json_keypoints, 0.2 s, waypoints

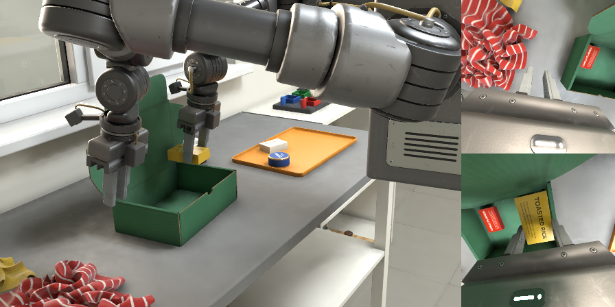R 593 -91 122, 21 -1 -98, -2 -100 1, 51. L 564 234 153, 21 0 -98, 0 -100 0, 21. Base. Camera -43 932 547, 44 -83 -34, -89 -45 -4
{"right": {"points": [567.7, -89.7, 239.1, 593.2, -55.4, 121.4, 592.0, -126.6, 122.0]}, "left": {"points": [538.2, 233.6, 270.1, 563.7, 213.0, 152.8, 563.6, 254.3, 152.8]}, "base": [0.0, 0.0, 0.000]}

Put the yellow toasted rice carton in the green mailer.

{"right": {"points": [571.8, -39.5, 231.9, 597.1, -6.4, 114.2, 596.5, -74.7, 114.7]}, "base": [0.1, 0.0, 0.000]}
